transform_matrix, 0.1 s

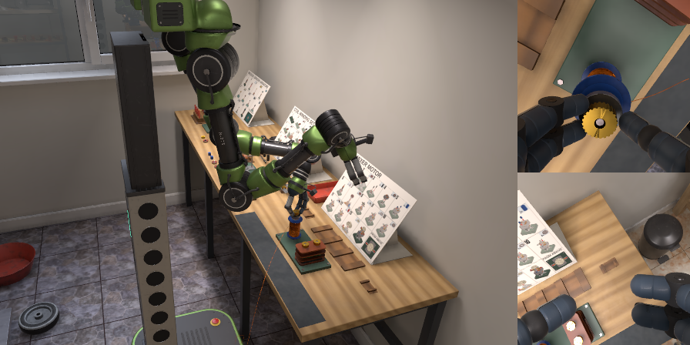R 503 -334 453, 47 -15 -87, -41 -91 -7, 38, tips 0 -28 129, 12 27 131, -12 27 131. L 450 -17 142, 0 -1 -100, -90 -44 0, 24, tips 0 21 144, 12 -20 146, -12 -20 146. Base. Camera -197 -1322 1074, 31 83 -47, 94 -34 3
right matrix: 0.779 -0.410 0.474 0.503 -0.387 -0.910 -0.150 -0.334 0.493 -0.067 -0.868 0.453; gripper: 0.038; thumb: 0.000 -0.028 0.129; index: 0.012 0.027 0.131; middle: -0.012 0.027 0.131
left matrix: 0.442 -0.897 0.000 0.450 -0.897 -0.442 -0.010 -0.017 0.009 0.004 -1.000 0.142; gripper: 0.024; thumb: 0.000 0.021 0.144; index: 0.012 -0.020 0.146; middle: -0.012 -0.020 0.146
base: 0.000 0.000 0.000

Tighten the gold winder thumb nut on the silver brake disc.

right middle: -0.012 0.027 0.130
left matrix: 0.659 -0.752 0.001 0.451 -0.752 -0.659 0.002 -0.018 -0.001 -0.002 -1.000 0.143; gripper: 0.023; thumb: 0.000 0.019 0.144
